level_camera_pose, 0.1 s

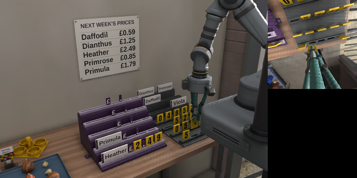R 268 518 969, -1 100 0, 48 0 88, 11. Base. Camera 623, -1 36 93, 100 2 0
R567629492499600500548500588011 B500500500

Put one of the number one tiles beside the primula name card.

R559623490499600500548500588000
